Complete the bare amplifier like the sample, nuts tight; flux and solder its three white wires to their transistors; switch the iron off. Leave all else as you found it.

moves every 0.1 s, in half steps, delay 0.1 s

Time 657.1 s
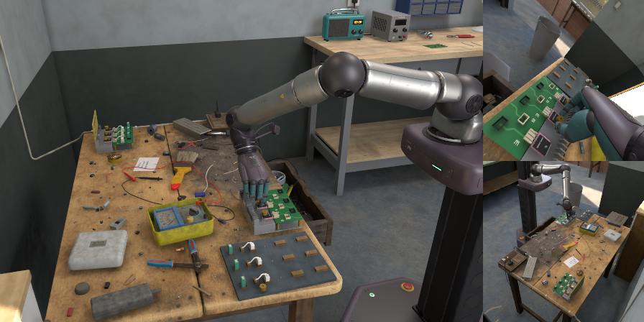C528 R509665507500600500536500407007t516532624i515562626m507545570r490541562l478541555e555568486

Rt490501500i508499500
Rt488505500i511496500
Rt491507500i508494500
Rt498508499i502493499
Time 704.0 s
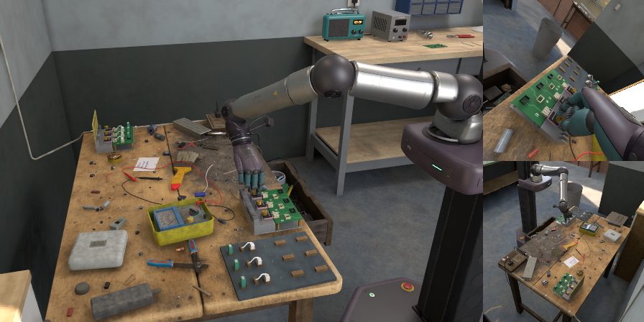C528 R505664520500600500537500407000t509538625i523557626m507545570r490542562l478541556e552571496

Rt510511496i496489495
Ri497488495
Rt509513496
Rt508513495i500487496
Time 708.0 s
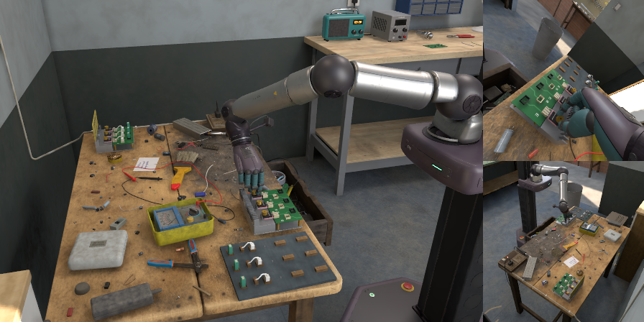C528 R505664520500600500537500407000t510537625i520559626m507545570r490542562l478541556e552571496

Rt510512496
hold
hold
Rt503498499i498502499
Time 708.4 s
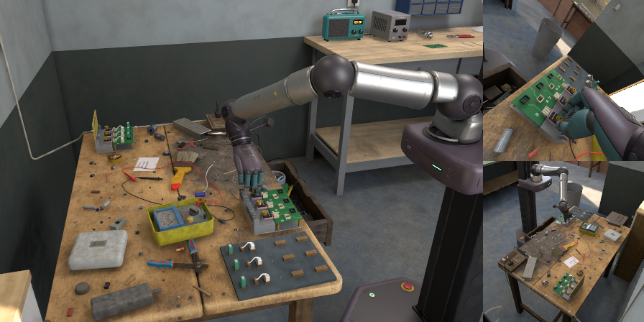C528 R505664520500600500537500407001t514536625i517560626m507545570r490542562l478541556e552572496

Rt503495499i498504499
Rt501496500i499504500
Rt496498500i505502500
Rt490501500i509499500
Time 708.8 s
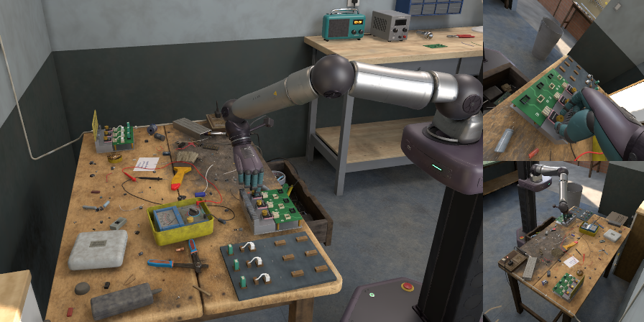C528 R505664520500600500537500407008t516532624i516564626m507545570r490542562l478541556e552572496

Rt488505500i511495500
Rt492506500i507494500
Rt499508500i501492499
Rt507511499i496489497
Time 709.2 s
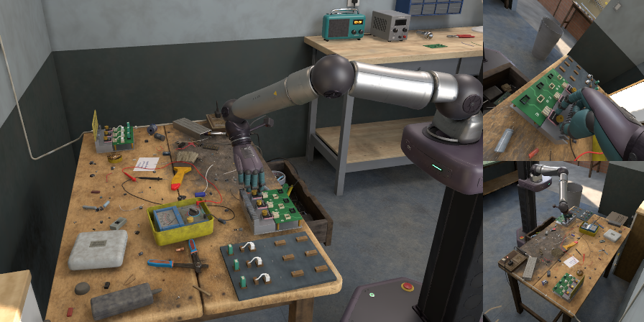C528 R505664520500600500537500407000t504536624i527559626m507545570r490542562l478541556e552572496

Rt510512498i495488496
Rt511507499i496491497
Rt510507498i496491497
Ri496491497
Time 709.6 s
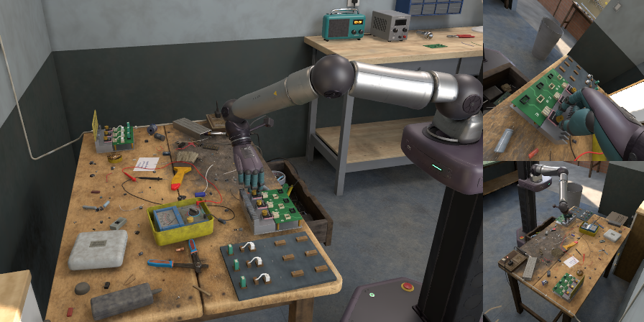C528 R505664520500600500537500407000t508539625i525557626m507545570r490542562l478541556e552572496

Rt509509497i495490496
Rt510510496
Ri496489495
Rt510512495i497488495
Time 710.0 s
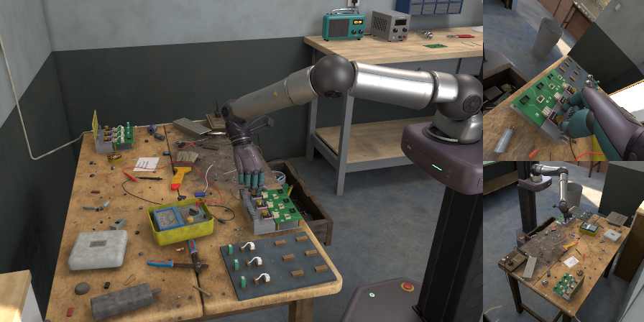C528 R505664520500600500537500407000t510537625i521559626m507545570r490542562l478541556e552572496

hold
hold
Rt503499500i499501500
Rt502496500i498504500
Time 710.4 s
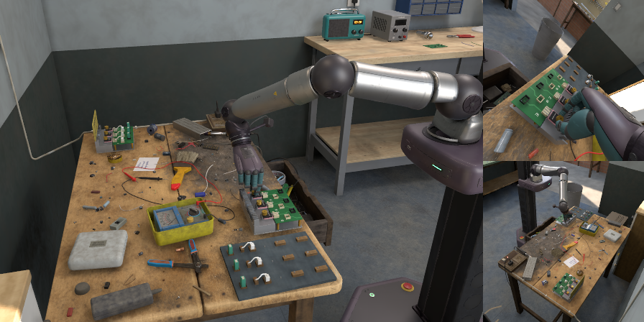C528 R505664520500600500537500407002t516536624i516560626m507545570r490542562l478541556e552572496

Rt501495500
Rt497497500i502502500
Rt492500500i508500500
Rt488504500i511497500
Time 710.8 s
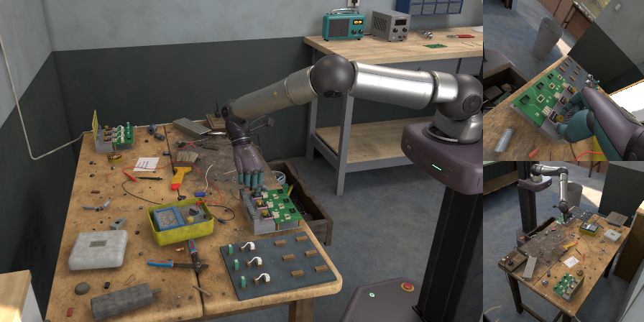C528 R505664520500600500537500407008t513531624i519563626m507545570r490542562l478541556e552572496

Rt490506500i510495500
Rt496507500i504493499
Rt504510499i497490498
Rt509512498i494488496
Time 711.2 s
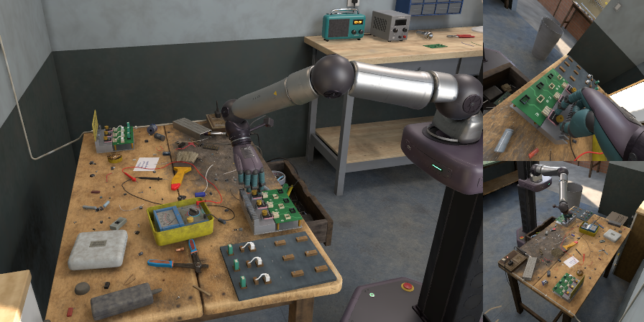C528 R505664520500600500537500407000t505538625i527557626m507545570r490542562l478541556e552572496

Rt511508499i495491497
hold
Rt510508498i497491497
Ri497491496
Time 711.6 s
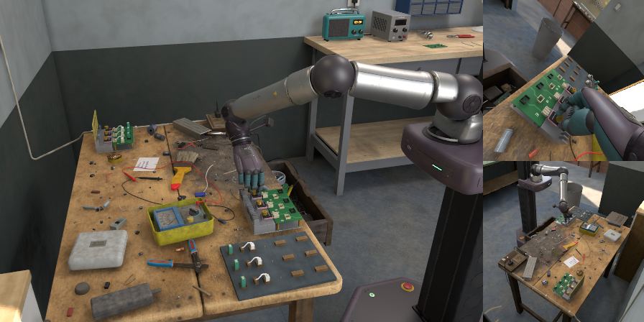C528 R505664520500600500537500407000t508539625i524557626m507545570r490542562l478541556e552571496

Rt510509497i496490496
Rt510510496i495489496
hold
Rt509512495i497488495
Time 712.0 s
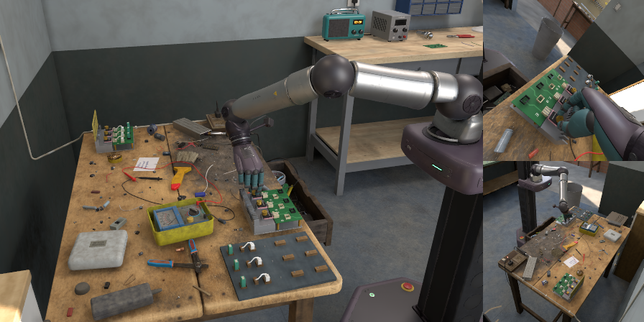C528 R505664520500600500537500407001t512536625i518559626m507545570r490542562l478541556e552572496

Rt508513495
Rt504500500i499500500
Rt503497500i500502500
Rt502496500i499504500
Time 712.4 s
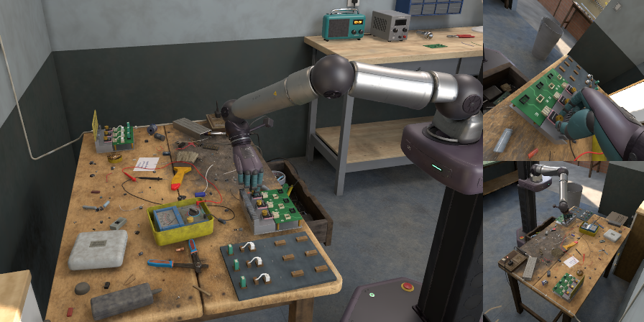C528 R505664520500600500537500407003t515535625i516561626m507545570r490542562l478541556e552572496

Rt500497499i501503499
Rt494499500i506501500
Rt489502500i510498500
Rt488505500i510495500
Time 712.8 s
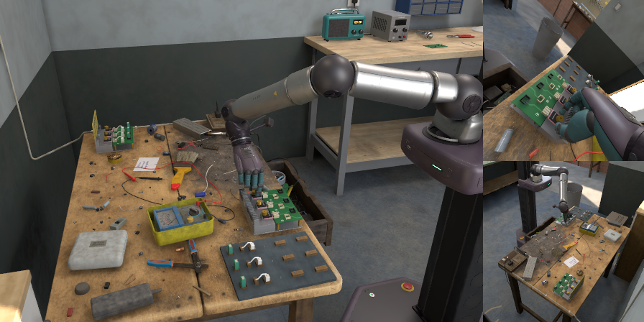C528 R505664520500600500537500407008t513532625i520564626m507545570r490542562l478541556e552572496

Rt493506500i506494500
Rt501509499i500492498
Rt508512498i496489497
Rt510512497i495488496
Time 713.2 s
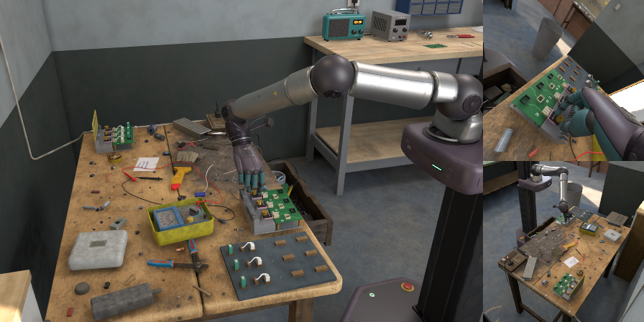C528 R505664520500600500537500407000t506539624i527557625m507545570r490542562l478541556e552572496

Rt510507499i495491498
Rt510507499
Rt510508498i496491496
Rt510509497i496490496
